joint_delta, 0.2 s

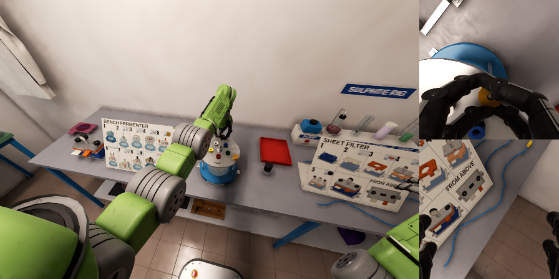R joints 49 -4 79 62 131 128 -131, 423 -613 1119, 33 -47 -82, -82 -57 0, 126, tips 18 -74 147, 18 74 147, -18 74 147, -18 -74 147. L joints -11 69 13 16 139 121 -76, 703 72 1008, 0 0 -100, 69 -72 0, 0, tips 21 -6 141, 18 -11 148, -18 1 142, -18 8 147. Torso joints 719. Base. Camera 111 15 1569, 69 15 -70, 21 -98 0

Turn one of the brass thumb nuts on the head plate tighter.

R499503497498500498502500t500500500i500500500m500500500r500500500 L499509487501504489277500t497483487i500546466m500530476r500457467 B500500500
